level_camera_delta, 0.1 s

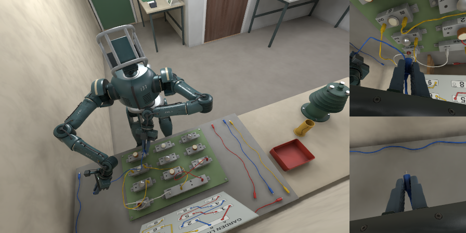R -512 896 179, -55 69 -47, -56 11 82, 12. L -232 797 366, -18 75 -63, 96 0 -28, 12. Base. Camera 1005, -7 80 59, 100 9 0

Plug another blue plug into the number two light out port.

R526441507490508480488 L543500512501497499488 B500500500
